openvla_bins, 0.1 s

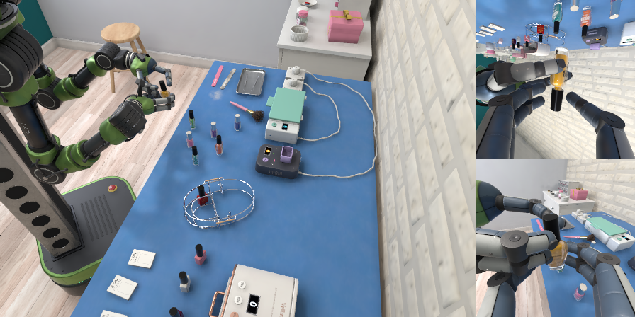R -243 -204 1075, 52 -35 78, 85 30 -43, 25, tips 0 -23 144, 12 21 146, -12 19 146. L -250 -238 1049, 64 67 -38, 77 -49 41, 32, tips 0 25 145, 12 -24 146, -12 -24 147. Camera 1609, 0 -67 -74

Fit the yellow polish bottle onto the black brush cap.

138 137 122 128 140 130 22 128 128 128 128 128 128 128 128 128 136 136 122 135 116 126 64 128 128 128 128 128 128 128 128 128
